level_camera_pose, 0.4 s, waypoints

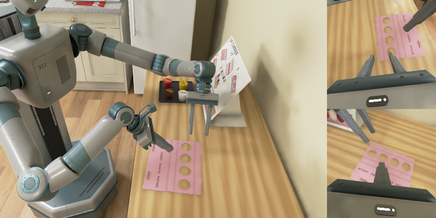R 37 766 681, 64 76 11, 16 0 -99, 0. L 163 768 774, -6 83 -55, -100 -1 9, 55. Base. Camera 834, 1 64 77, 100 -2 0
R509691420564576511516500401000 L541692443494583445400499509055 B500500500

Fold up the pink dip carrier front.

R508689415563577509515500401000 L540689437494584446401500511055
